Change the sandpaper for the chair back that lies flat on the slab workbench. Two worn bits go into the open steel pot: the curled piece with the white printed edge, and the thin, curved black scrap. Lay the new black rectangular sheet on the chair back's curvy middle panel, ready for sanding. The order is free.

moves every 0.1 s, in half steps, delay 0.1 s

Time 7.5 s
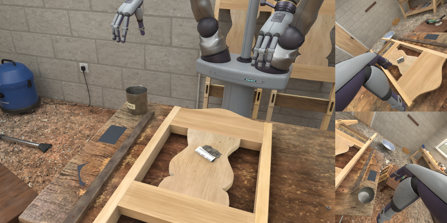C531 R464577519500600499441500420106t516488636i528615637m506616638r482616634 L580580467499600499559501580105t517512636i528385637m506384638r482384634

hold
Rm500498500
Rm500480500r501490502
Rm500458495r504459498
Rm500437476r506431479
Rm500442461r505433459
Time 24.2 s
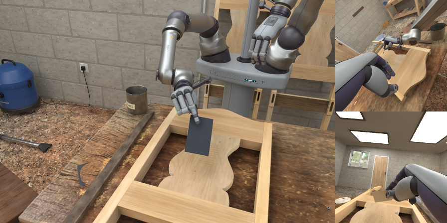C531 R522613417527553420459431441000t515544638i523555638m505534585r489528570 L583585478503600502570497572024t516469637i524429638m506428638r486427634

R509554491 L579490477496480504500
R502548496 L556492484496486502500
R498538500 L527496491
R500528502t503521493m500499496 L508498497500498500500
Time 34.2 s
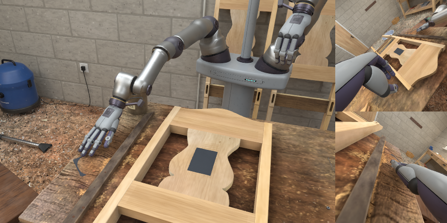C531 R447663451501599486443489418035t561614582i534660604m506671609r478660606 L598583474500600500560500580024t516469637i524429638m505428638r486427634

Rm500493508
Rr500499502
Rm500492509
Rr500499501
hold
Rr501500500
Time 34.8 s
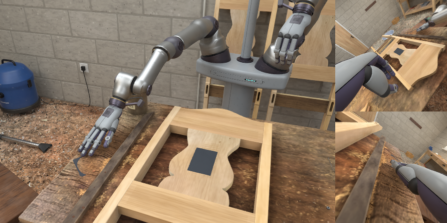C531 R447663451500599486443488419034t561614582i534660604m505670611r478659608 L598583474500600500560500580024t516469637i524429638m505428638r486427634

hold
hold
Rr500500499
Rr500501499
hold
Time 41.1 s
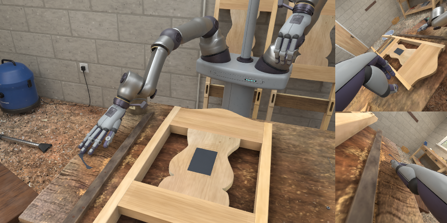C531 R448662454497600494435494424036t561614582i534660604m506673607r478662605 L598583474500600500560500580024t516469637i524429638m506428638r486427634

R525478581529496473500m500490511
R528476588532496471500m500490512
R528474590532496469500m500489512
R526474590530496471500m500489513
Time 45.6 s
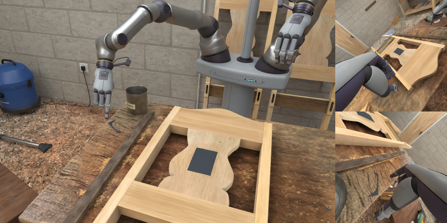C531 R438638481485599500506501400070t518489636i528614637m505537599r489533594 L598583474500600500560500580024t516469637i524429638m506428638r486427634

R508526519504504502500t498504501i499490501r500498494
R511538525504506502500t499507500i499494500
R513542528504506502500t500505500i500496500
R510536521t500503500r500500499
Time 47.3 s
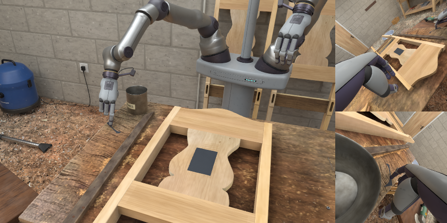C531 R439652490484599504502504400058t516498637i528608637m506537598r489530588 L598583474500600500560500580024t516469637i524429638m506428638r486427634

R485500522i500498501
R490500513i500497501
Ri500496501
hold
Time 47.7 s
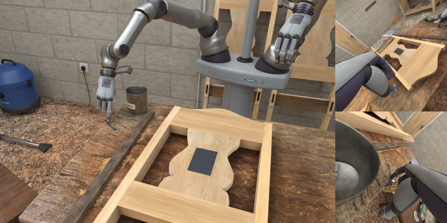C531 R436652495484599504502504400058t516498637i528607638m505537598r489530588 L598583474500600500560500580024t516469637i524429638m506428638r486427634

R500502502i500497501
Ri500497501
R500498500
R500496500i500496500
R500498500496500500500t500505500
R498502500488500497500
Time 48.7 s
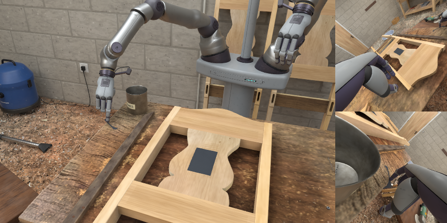C531 R435653494489599491502491400048t517504637i527600639m506537598r489530589 L598583474500600500560500580024t516469637i524429638m505428638r486427634

R496508498479500493500t500504500
R496508498479498491500t500504500i500497500
R496508496477498491500t500504500i500497500
R498508496477500493500t500504500
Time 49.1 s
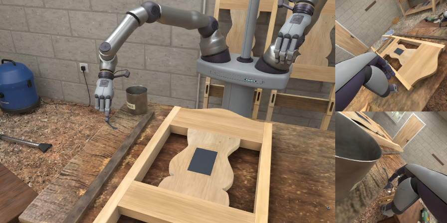C531 R435654493494597475502475403041t517509637i527596639m505537598r489530589 L598583474500600500560500580024t516469637i524429638m505428638r486427634

R498506498479500493500t500504500i500497500
R500506496479500493500
R501506494477500491500t500503500i500497500
R501506494477498491500t500503500i500497500
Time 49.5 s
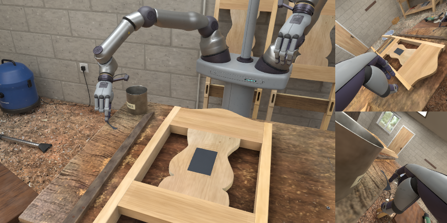C531 R435655492498592460500460408036t517513637i526593639m505537598r489530589 L598583474500600500560500580024t516469637i524429638m505428638r486427634

R500506496479498493500t500503500i500496500
R498504496479500493500t500503500
R498504496479500493500t500503500i500496500
R498504496479500493500t500503500i500495500
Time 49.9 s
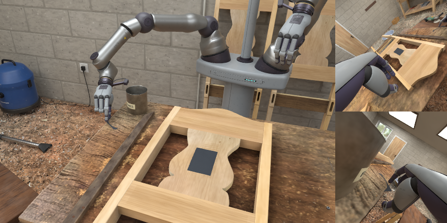C531 R435656490503584446498446416030t517516637i526589639m506537598r489530589 L598583474500600500560500580024t516469637i524429638m505428638r486427634

R500504496479498491500t500503500i500495500
R500504496477498491500t500503500i499494500
R500504496477500493500t500503500i499494500
R500502496479500493500t500504500i499493500
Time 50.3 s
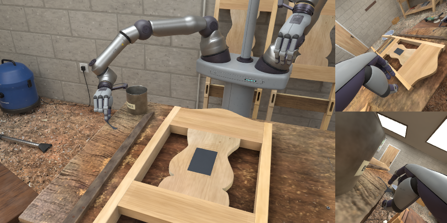C531 R435656488508574433496433426023t516520637i525582639m505537598r489530589 L598583474500600500560500580024t516469637i524429638m506428638r486427634

R500502496483500494500t500504500i499493500
R499500494t500504500i499493500
R499498494t500504500i499493500
R500498496t500505500i499493500
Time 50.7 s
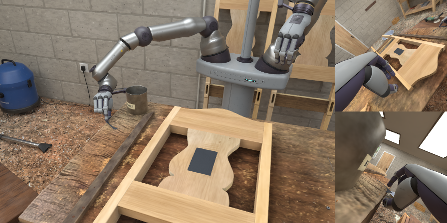C531 R435656487510567426493426433014t517524637i524574639m505537598r489530589 L598583474500600500560500580024t516469637i524429638m505428638r486427634

R500498496t500505500i499493500
R498496496t500505500i499493500
R500498496t500505500i499493500
R500498496t500505500i500493500
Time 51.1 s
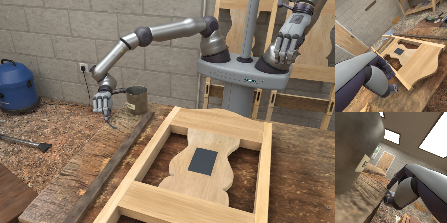C531 R435656486510567426493427433005t517529637i524566639m506537598r489530589 L598583474500600500560500580024t516469637i524429638m506428638r486427634

R500496496t500505500i500492500
R500496500t499506500i499492499
R500498502t499506500i499492498
R500498502t500506500
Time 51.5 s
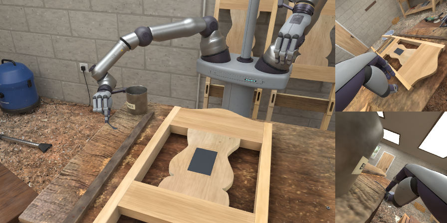C531 R435655486510567426493426433000t516536637i523557639m506537598r489530589 L598583474500600500560500580024t516469637i524429638m506428638r486427634

Rt500507499
Rt500508499
R500494500
R502480498t500507499i500499499
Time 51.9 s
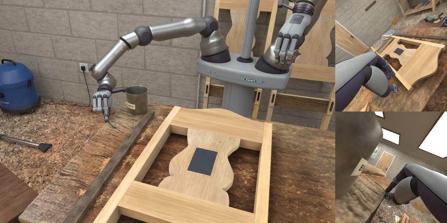C531 R435654486510567426493426433000t517539638i523555638m505537599r489530589 L598583474500600500560500580024t516469637i524429638m506428638r486427634

R505458495t499508499
R507436491t499508499
R509428491502498502500t499509499
R513432493507494509500
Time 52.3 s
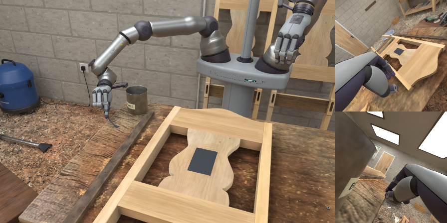C531 R436646485510567426493426433000t517542638i523555638m506538599r489530589 L598583474500600500560500580024t516469637i524429638m506428638r486427634

R517438494514488518500t499511497i499491497m500498498r500500498
R521444494520486522500t501517494i499485494m500498495r500499495
R525448495521484525500t501521491i498480491
R527446495521484527500t501521492m500498495r500499495
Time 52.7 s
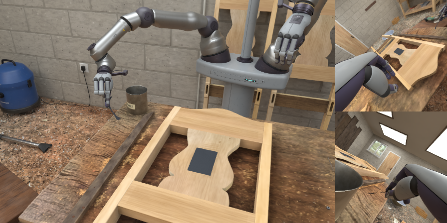C531 R440631484506575435509434425000t517543638i523555638m506538598r489530585 L598583474500600500560500580024t516469637i524429638m505428638r486427634

R527446495521484527500m500498495r500499495
R529448495521484525500m500498495r500499495
R525456497520486520500r500499495
R519466496514490518500m500498495r500499495
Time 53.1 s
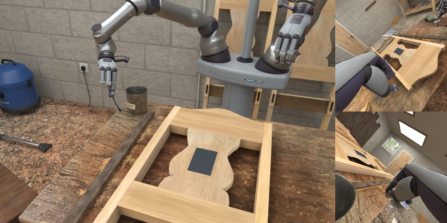C531 R445622484499584446527448419000t516544638i523554638m506538597r489529580 L598583474500600500560500580024t516469637i524429638m506428638r486427634

R510478497509494511500r500499495
Rr500500495
R502498500m500498495r500500496
Rr500500497
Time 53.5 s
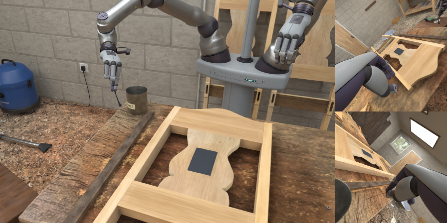C531 R447617483494587452535456417000t516544638i523554638m506538596r489528574 L598583474500600500560500580024t516469637i524429638m506428638r486427634

hold
Rm500498495
hold
hold
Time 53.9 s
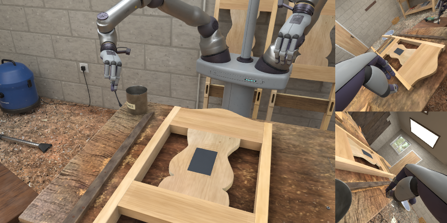C531 R448617483494587452535456417000t516544637i523554638m505538596r489528571 L598583474500600500560500580024t516469637i524429638m506428638r486427634

Rm500498495
R502496504
R510478521
R519458541498500498500
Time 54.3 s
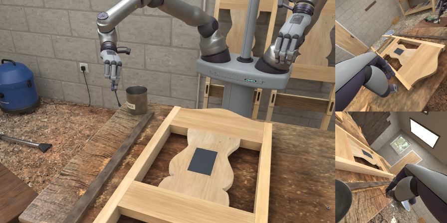C531 R448615485494587452535456417000t516544637i523554638m505538595r489528571 L598583474500600500560500580024t516469637i524429638m505428638r486427634

R530444558497502494500
R538444571497502494500
R543460582497502494500
R545490582
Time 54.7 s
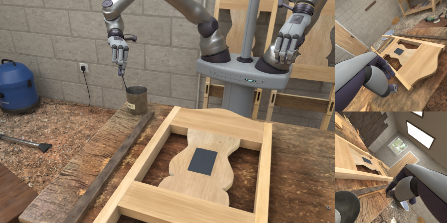C531 R455605497496586449533453418000t516544637i523554638m506538595r489528571 L598583474500600500560500580024t516469637i524429638m506428638r486427634

R537522561m500498495
R528546533
R517562508
R513564495500500498500
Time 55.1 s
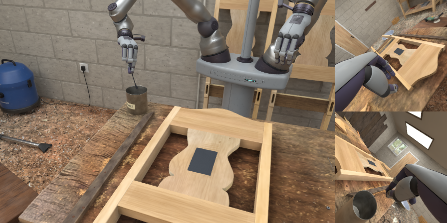C531 R462612508497586449532453418000t516544637i523554638m506538595r489528571 L598583474500600500560500580024t516469637i524429638m505428638r486427634

R509564489
R509562489
R509556489
R507544493t503519493i499483492m500499496
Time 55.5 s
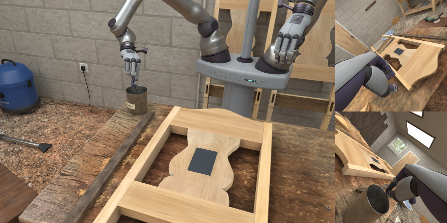C531 R464624506498586449531452418000t516544637i523554638m506538595r489528571 L598583474500600500560500580024t516469637i524429638m506428638r486427634

R502524496t502511496i499491496m500498498r500500505
R500506498t501497499i501509501m500498500r500501510
Rt501488499i501513500m500499501r500503513
Rt501487500i502516500m500499501r500502510
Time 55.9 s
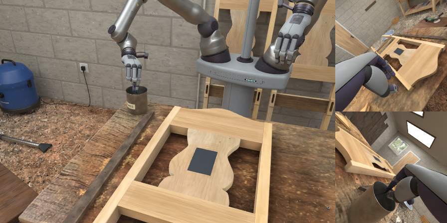C531 R465628505498586449531452418000t518542636i523561638m506536596r489529580 L598583474500600500560500580024t516469637i524429638m506428638r486427634

Ri501510499m500500502r500502508
Rt499496500i500503500m500500503
hold
hold
R500498500
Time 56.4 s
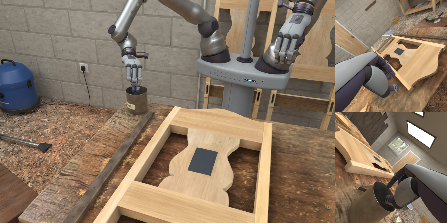C531 R465628505498586449531452418004t516532637i524570638m506536599r489531588 L598583474500600500560500580024t516469637i524429638m506428638r486427634

hold
hold
R500498500
R500486500
R500470500
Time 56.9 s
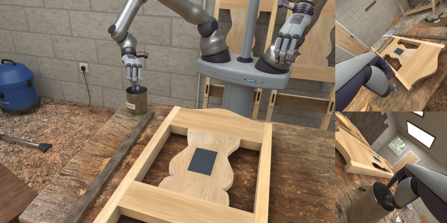C531 R465628505498586449531452418004t516532637i524570638m505536599r489531588 L598583474500600500560500580024t516469637i524429638m505428638r486427634

R498448502
R496434502
R491420505
R487414509
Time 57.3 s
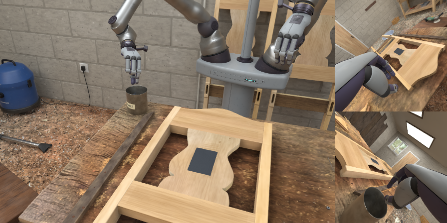C531 R464618506498586449531452418004t516532637i524570638m506536599r489531588 L598583474500600500560500580024t516469637i524429638m505428638r486427634

R484416512
R482424514
R484442512
R489460507
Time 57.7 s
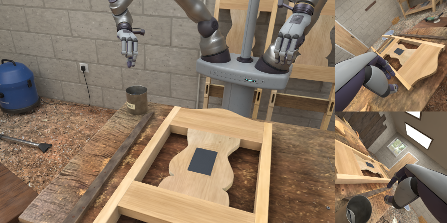C531 R461600508498586449531452418004t516532637i524570638m506536599r489531588 L598583474500600500560500580024t516469637i524429638m505428638r486427634

R494480503
hold
hold
hold
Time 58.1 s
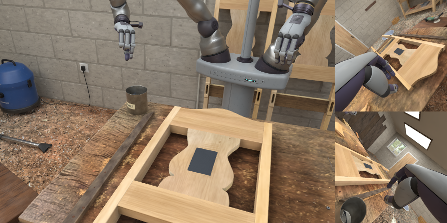C531 R459595509498586449531452418004t516532637i524570638m506536599r489531588 L598583474500600500560500580024t516469637i524429638m505428638r486427634

hold
hold
hold
hold
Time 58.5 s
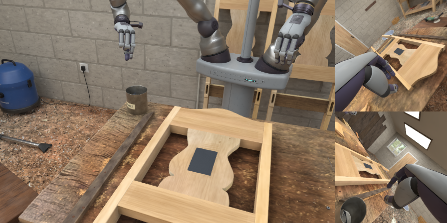C531 R459595509498586449531452418004t516532637i524570638m505536599r489531588 L598583474500600500560500580024t516469637i524429638m506428638r486427634

hold
hold
hold
hold
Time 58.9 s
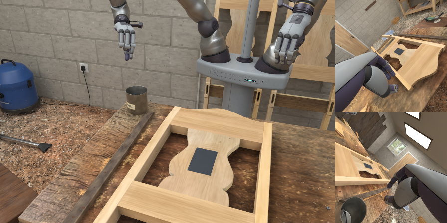C531 R459595509498586449531452418004t516532637i524570638m506536599r489531588 L598583474500600500560500580024t516469637i524429638m506428638r486427634

done
